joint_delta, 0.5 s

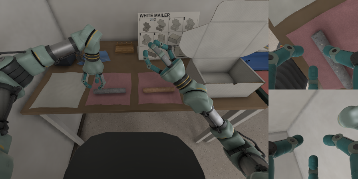R joints 24 32 -29 127 56 -5 -106, 491 -63 306, 54 68 50, -71 68 -17, 40, tips 0 -28 147, 24 14 147, -24 14 147. L joints 82 32 -79 90 -146 137 5, 512 201 85, -14 14 -98, 99 0 -14, 39, tips 0 28 146, 24 -14 146, -24 -14 147. Torso joints 307. Base. Head 0 50. Camera 103 0 538, 64 0 -77, 0 -100 0

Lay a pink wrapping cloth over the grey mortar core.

R602511425488611255588499i500500500m500500500 L496550502572550431572501t500500500i501500500m500500500 B500500500
